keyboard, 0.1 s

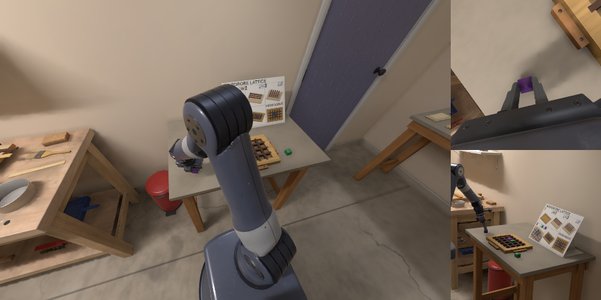R -155 620 450, 3 94 33, 100 -1 -9, 28. Base. Camera 653, 0 73 68, 100 0 0

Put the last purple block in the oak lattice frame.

> d1 r6 x28
